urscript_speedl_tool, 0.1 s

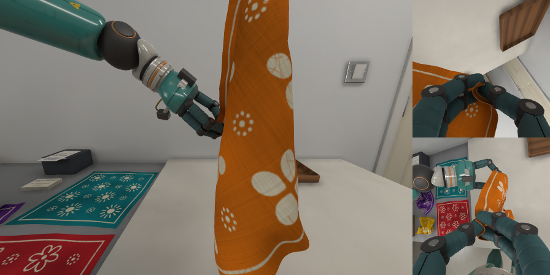R 47 -166 167, -30 88 37, 95 32 -1, 0, tips 0 -4 144, 12 2 145, -12 5 145. L 37 54 313, 78 61 12, 23 -46 86, 0, tips 0 5 143, 12 -5 145, -12 -6 145. Base. Head 0 14. Camera 1075, 0 24 97, 100 0 0

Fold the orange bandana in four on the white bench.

speedl(in_tool([-0.052, 0.004, -0.008, 0.00, 0.00, 0.00]), a=5) # right
rq_move(255) # right
set_thumb([0.000, 0.000, 0.000]) # right
set_index([0.000, 0.000, 0.000]) # right
set_middle([0.000, 0.000, 0.000]) # right
speedl(in_tool([-0.011, 0.060, -0.016, 0.13, 0.31, 0.56]), a=5) # left
rq_move(255) # left
set_thumb([0.000, 0.000, 0.000]) # left
set_index([0.000, 0.000, 0.000]) # left
set_middle([0.000, 0.000, 0.000]) # left
set_base([0.000, 0.000, 0.00])
set_head([0.00, 0.00])
